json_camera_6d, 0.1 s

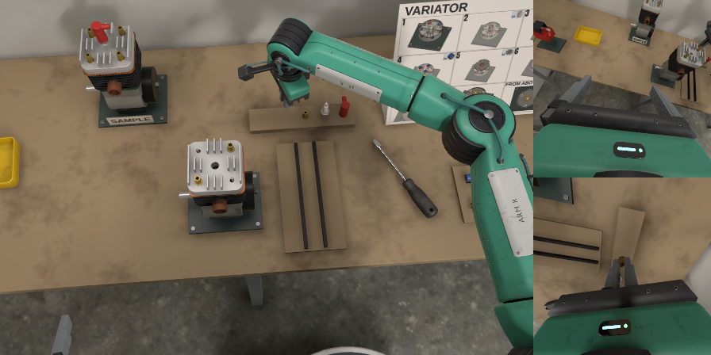R 45 -177 1145, 0 37 93, -42 -84 33, 9. L -348 224 720, -15 -47 87, 98 -18 7, 110. Base. Camera 1113, -1 -37 -93
{"right": {"position": [0.045, -0.177, 1.145], "rotation": [-0.908, 0.390, -0.153, -0.419, -0.845, 0.333], "gripper": 0.009}, "left": {"position": [-0.348, 0.224, 0.720], "rotation": [-0.125, -0.863, -0.490, 0.980, -0.185, 0.074], "gripper": 0.110}, "base": [0.000, 0.000, 0.000]}

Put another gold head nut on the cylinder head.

{"right": {"position": [0.028, -0.179, 1.093], "rotation": [-0.659, 0.700, -0.276, -0.752, -0.612, 0.245], "gripper": 0.000}, "left": {"position": [-0.349, 0.224, 0.721], "rotation": [-0.126, -0.863, -0.490, 0.980, -0.185, 0.074], "gripper": 0.110}, "base": [0.000, 0.000, 0.000]}
